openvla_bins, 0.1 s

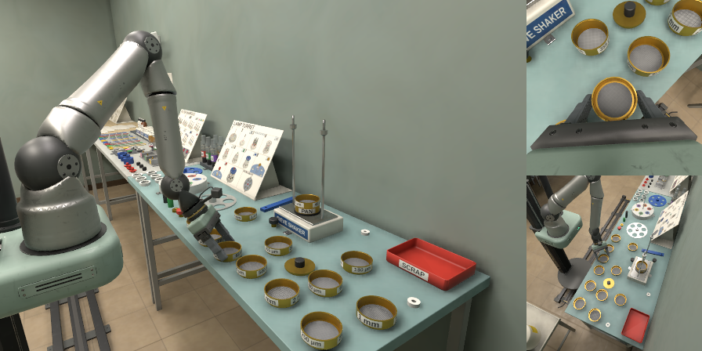R -104 203 974, 60 78 17, -13 30 -95, 79. Base. Camera 500, -3 -96 -29

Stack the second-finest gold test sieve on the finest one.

128 124 127 128 128 128 160 128 128 128
